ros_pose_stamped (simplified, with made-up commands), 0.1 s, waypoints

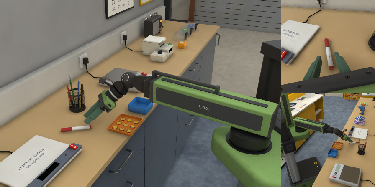R 551 -464 58, 75 -11 -66, -15 -99 0, 40. Camera 748 723 785, -32 -83 -46, -93 36 0
pose: {position: {x: 0.5515, y: -0.4644, z: 0.0578}, orientation: {x: 0.908, y: -0.067, z: 0.413, w: 0.031}}
gripper: {position: 0.0400}

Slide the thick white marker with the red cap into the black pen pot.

pose: {position: {x: 0.5515, y: -0.4644, z: 0.0328}, orientation: {x: 0.933, y: -0.068, z: 0.352, w: 0.027}}
